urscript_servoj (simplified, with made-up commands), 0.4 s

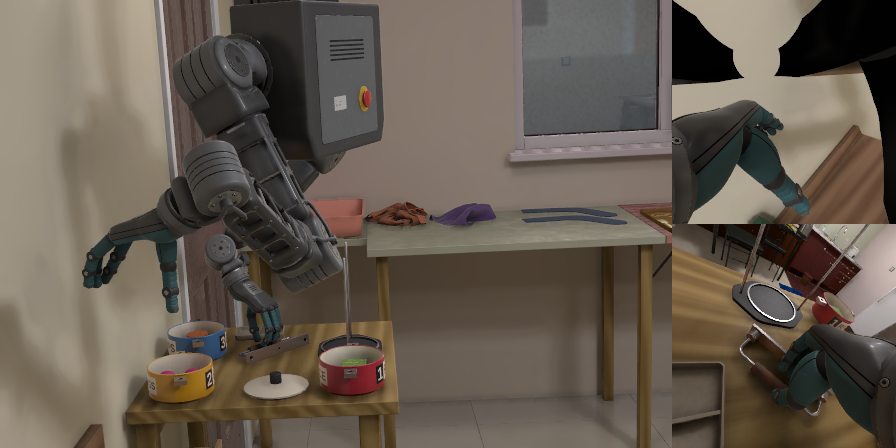R joints 38 44 -90 88 83 -74 -126, 261 -226 29, 1 -1 -100, -98 19 -1, 26, tips 14 27 124, 21 67 125, 4 68 126, -12 68 121. L joints -25 -5 111 122 90 -113 -64, 2 541 362, 27 -1 -96, -96 0 -27, 96, tips 15 12 123, 21 -106 124, 4 -106 125, -12 -107 122. Torso joints 568. Base. Camera -773 1516 671, 42 -89 -19, -90 -42 -6
right: servoj([0.6678, 0.7685, -1.5789, 1.5410, 1.4490, -1.2920, -2.2045])
right: rq_move(186)
right: set_thumb([0.014, 0.027, 0.124])
right: set_index([0.021, 0.067, 0.125])
right: set_middle([0.004, 0.068, 0.126])
right: set_ring([-0.012, 0.068, 0.121])
left: servoj([-0.4383, -0.0796, 1.9322, 2.1286, 1.5697, -1.9758, -1.1242])
left: rq_move(0)
left: set_thumb([0.015, 0.012, 0.123])
left: set_index([0.021, -0.106, 0.124])
left: set_middle([0.004, -0.106, 0.125])
left: set_ring([-0.012, -0.107, 0.122])
set_torso([0.568])
set_base([0.000, 0.000, 0.0000])

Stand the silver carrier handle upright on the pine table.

right: servoj([0.6521, 0.7461, -1.5805, 1.4975, 1.4390, -1.2691, -2.2240])
right: rq_move(184)
right: set_thumb([0.014, 0.026, 0.124])
right: set_index([0.021, 0.068, 0.125])
set_base([0.000, 0.000, -0.0004])
